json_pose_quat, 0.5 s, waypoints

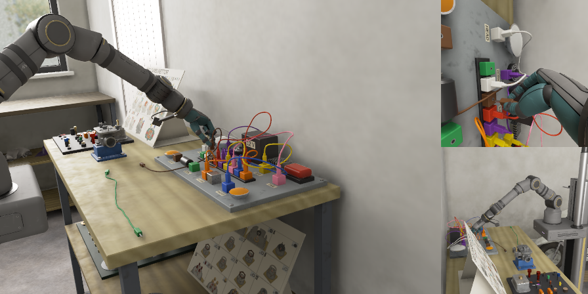R 655 95 78, 20 -51 -84, 91 42 -4, 0, tips 13 30 104, 14 49 105, 6 38 54. Base. Camera 137 -942 378, 45 85 -26, 87 -48 -6
{"arm": {"position": [0.655, 0.095, 0.078], "rotation": [0.232, 0.512, 0.810, -0.168], "gripper": 0.000, "thumb": [0.013, 0.030, 0.104], "index": [0.014, 0.049, 0.105], "middle": [0.006, 0.038, 0.054]}, "base": [0.000, 0.000, 0.000]}

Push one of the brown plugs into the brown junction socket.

{"arm": {"position": [0.655, 0.094, 0.077], "rotation": [0.237, 0.518, 0.808, -0.150], "thumb": [0.013, 0.037, 0.102], "index": [0.015, 0.042, 0.103]}}
